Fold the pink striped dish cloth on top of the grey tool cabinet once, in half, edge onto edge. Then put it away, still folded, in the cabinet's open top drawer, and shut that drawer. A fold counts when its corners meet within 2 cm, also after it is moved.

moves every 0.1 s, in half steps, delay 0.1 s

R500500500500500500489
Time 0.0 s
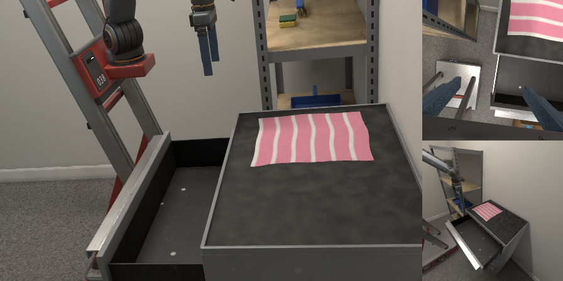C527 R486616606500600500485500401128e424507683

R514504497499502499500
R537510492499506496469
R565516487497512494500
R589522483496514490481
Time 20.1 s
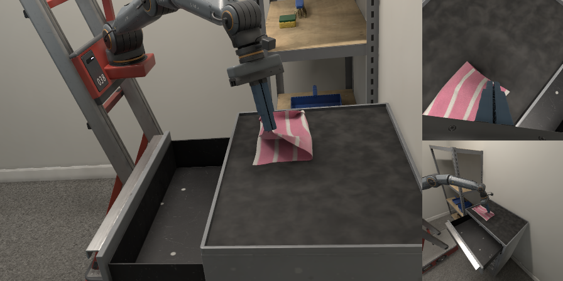C527 R520635522514595471409501459002e453563632

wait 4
R499500499
hold
hold
hold
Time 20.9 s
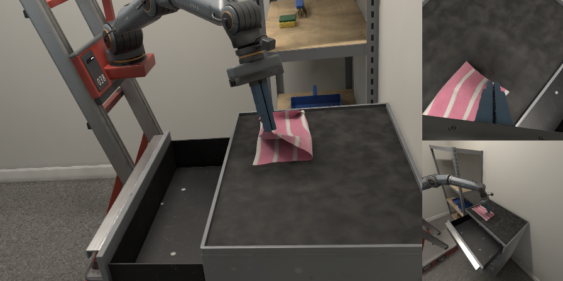C527 R519636522514595471409501459002e453563632

R493514501503500500500
R483532500504500501500
R477544500506498503500
R477546500506498503500
R480546497504500504500
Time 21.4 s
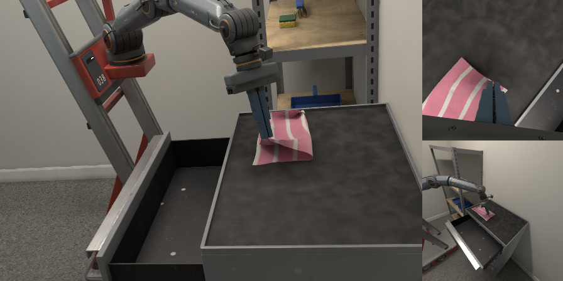C527 R516641522513596474409501459002e452565630

R483544497503500503500
R487538496501500501500
R489534494501500501500
R492530494
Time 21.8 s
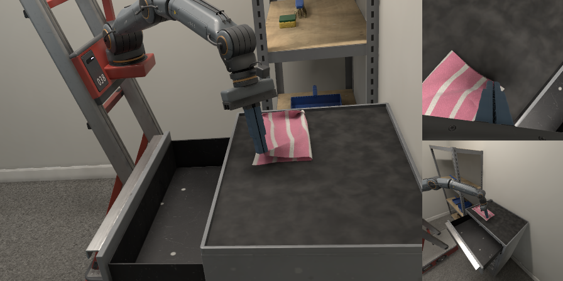C527 R513651521511596476409500459002e451568628

R492522497500500500510
R492510497500500500507
R493504496500500500514
R493500496
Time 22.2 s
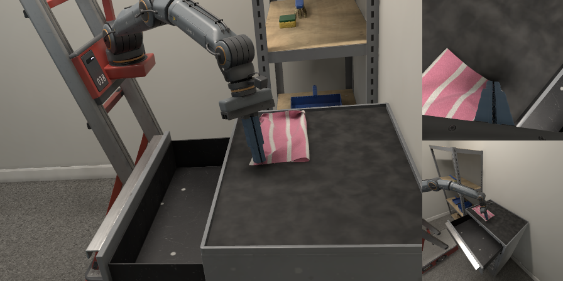C527 R511656520511597477409500459011e451570627

R493498498
R496496499
R499490499
R500468500
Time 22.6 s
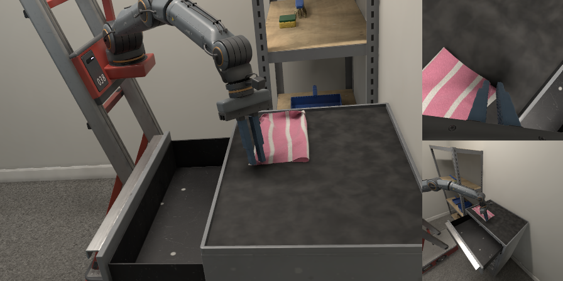C527 R509656520511597476409500459016e450570627

R500446506500502500514
R509436530504508501500
R522440557508516500520
R534458581510522502500
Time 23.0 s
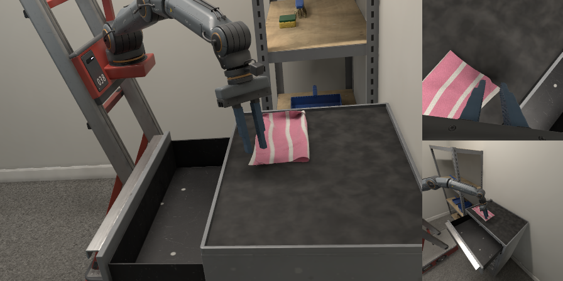C527 R510646522510597477408500462030e450565629

R537482592514526503518
R541500600514528503500
R538502600514528503514
R541504602514528503500
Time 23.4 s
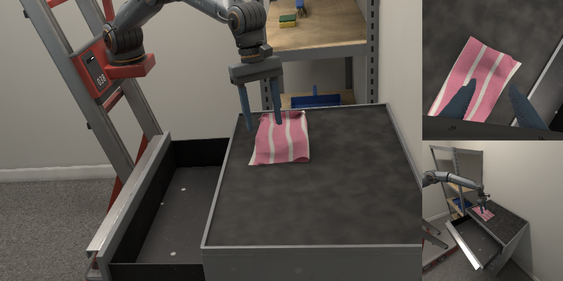C527 R518641541505599484402502480067e454555638

R541512600516528502513
R540512598514528500500
R538514597513528502506
R533512583513522502500
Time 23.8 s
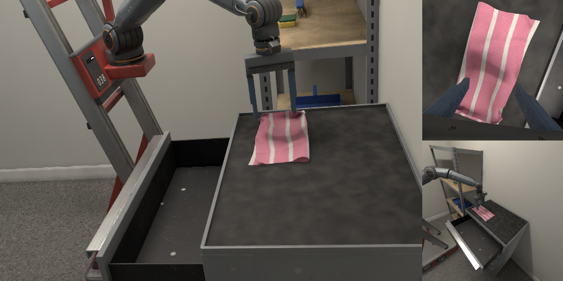C527 R527643563502600494400502502094e459549646

R523512558510516502500
R511508528506510500500
R504502510
hold
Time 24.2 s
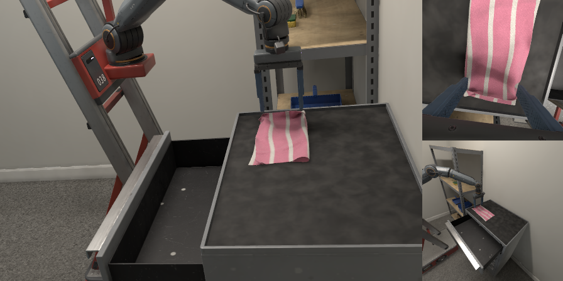C527 R533645577500600500401500515100e462547650

hold
R490498476497490500487
R479496450493480498466
R471496425489470497500
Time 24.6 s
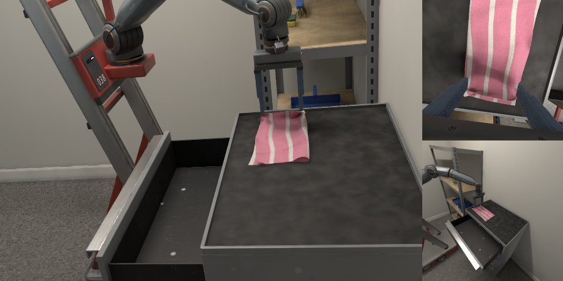C527 R532645575500600499401500512100e461548649

R465496406486462497460
R460500396486460497460
R460500396485458496466
R462504398485458496500
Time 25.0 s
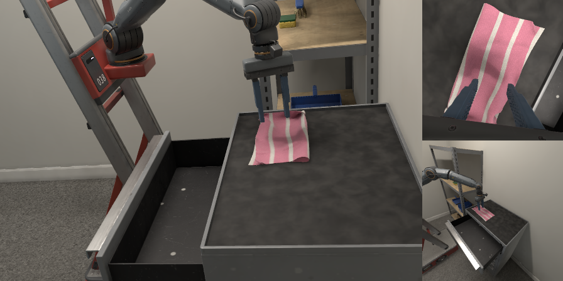C527 R524644555504600491401502486052e457551642

R462504398485460496492
R462510398485460496500
R462510400485460496500
R469510419487468496500
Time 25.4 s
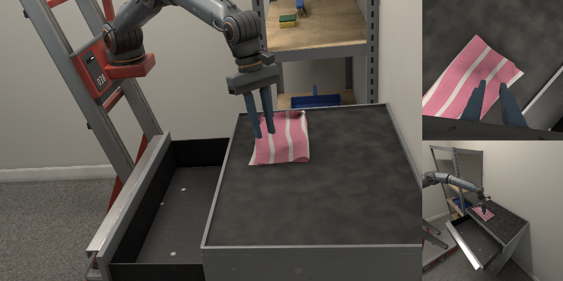C527 R516646533511598482411502455028e452559633

R478508443490478498500
R492502472494488500500
R497502491497496500497
hold
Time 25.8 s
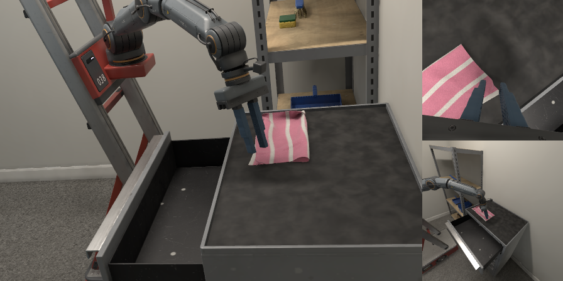C527 R511647520516596479420500440028e448567627

hold
hold
hold
hold
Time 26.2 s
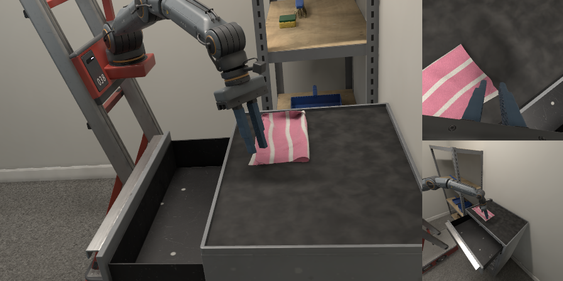C527 R510647520517596478420500440025e448566627

hold
R503518500
R506536500
R504536501
R501522501
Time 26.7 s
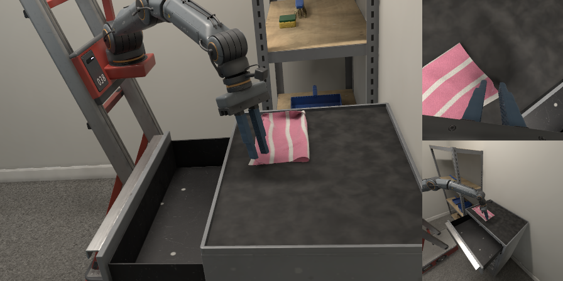C527 R511652520516596478420500440025e449568627

R501518499
R501516499500502500494
R501508501
R503502503500500500488
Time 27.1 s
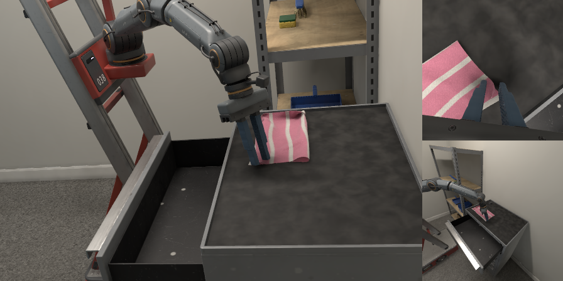C527 R512656520516596478420500440025e449570626

R503500503
R503500503500500500483
R506498503
R506500503500500500495
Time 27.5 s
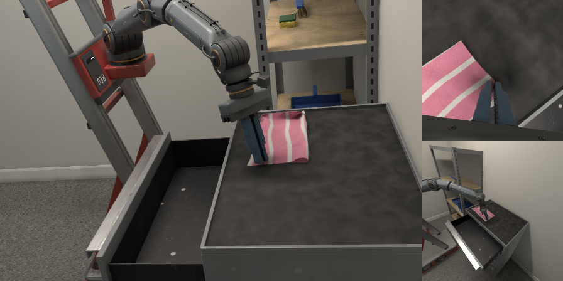C527 R512656520516596478420500440007e449569627

R504500504500500500493
hold
hold
R501500501
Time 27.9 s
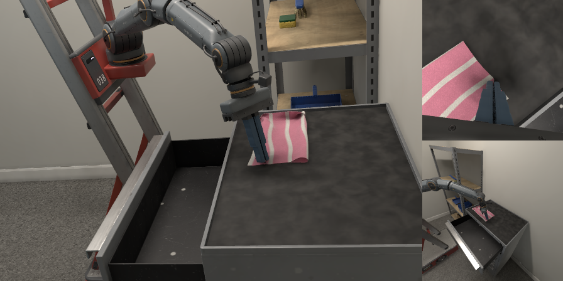C527 R513656521516596478420500440002e450569627

R501500501
hold
R501496501
R507480507
R514460512
R520446517
